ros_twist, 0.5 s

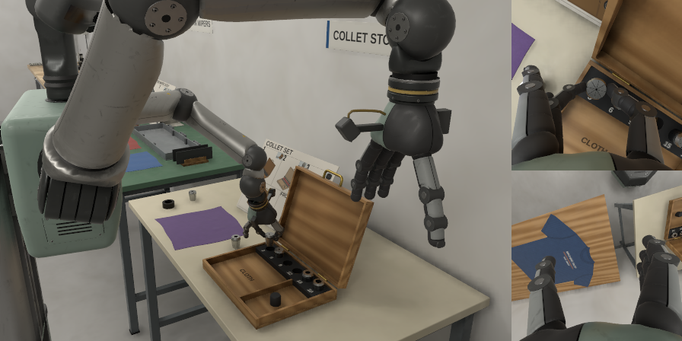R 481 -469 526, 0 0 -100, 0 100 0, 126, tips 0 -75 145, 23 74 147, 0 74 147, -23 74 147. L 588 326 74, 33 28 -90, 64 -77 0, 27, tips 0 22 144, 23 -87 141, 0 -22 146, -23 -78 145. Base. Camera 119 -951 788, 30 89 -34, 95 -32 -1

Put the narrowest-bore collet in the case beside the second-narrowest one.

right_twist: {linear: {x: 0.000, y: 0.000, z: 0.000}, angular: {x: 0.00, y: 0.00, z: 0.00}}
right_gripper: {position: 0.126}
right_thumb: {thumb_x: 0.000, thumb_y: 0.000, thumb_z: 0.000}
right_index: {index_x: 0.000, index_y: 0.000, index_z: 0.000}
right_middle: {middle_x: 0.000, middle_y: 0.000, middle_z: 0.000}
right_ring: {ring_x: 0.000, ring_y: 0.000, ring_z: 0.000}
left_twist: {linear: {x: 0.004, y: -0.005, z: -0.037}, angular: {x: 0.00, y: 0.00, z: 0.00}}
left_gripper: {position: 0.012}
left_thumb: {thumb_x: 0.000, thumb_y: 0.000, thumb_z: 0.000}
left_index: {index_x: 0.000, index_y: 0.000, index_z: 0.000}
left_middle: {middle_x: 0.000, middle_y: 0.002, middle_z: -0.002}
left_ring: {ring_x: 0.000, ring_y: 0.000, ring_z: 0.000}
cmd_vel: {linear: {x: 0.000, y: 0.000}, angular: {z: 0.000}}
